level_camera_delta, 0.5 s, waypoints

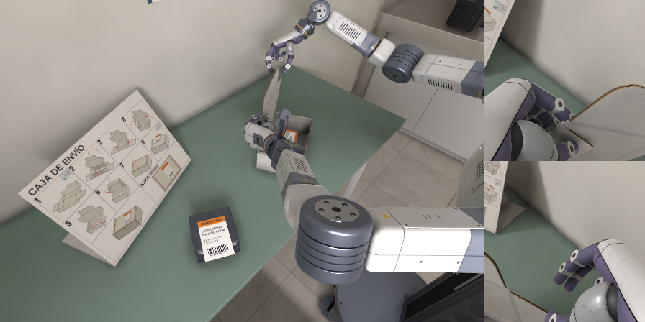R 128 537 918, -13 87 -48, -97 0 26, 32, tips 15 23 125, 24 70 125, 7 70 125, -10 40 67, -21 39 59. L 64 573 681, 27 31 91, 96 -10 -25, 1, tips 15 -36 123, 27 -51 124, 4 -54 125, -13 -57 121, -27 -62 109. Base. Camera 764, 0 75 66, 100 0 0

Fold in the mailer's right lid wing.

R510501501499506500501t500500500i500501500m500500500r500500499l501500500 L497503501499500497499t504469485i493515492m501510495r501504498l500500500 B500500500
